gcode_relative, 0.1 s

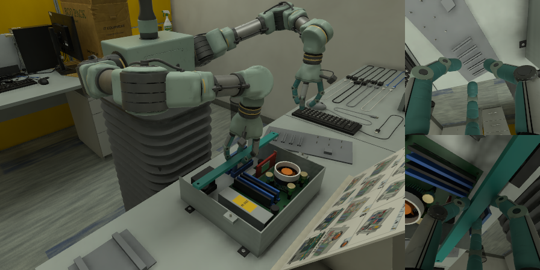R 443 2 125, -11 0 -99, -99 0 11, 37, tips 0 -12 149, 24 24 153, -24 24 153. L 448 357 185, 0 -1 -100, 27 -96 1, 39, tips 0 28 147, 24 -14 147, -24 -14 146. Base. Camera 833 -525 587, -62 59 -51, 70 72 -2

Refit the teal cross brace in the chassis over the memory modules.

T1 G91 G1 X21.9 Y0.3 Z-0.6 A0.0 B0.0 C0.0 S22.2
T2 G91 G1 X0.0 Y0.0 Z0.0 A0.0 B0.0 C0.0 S39.6
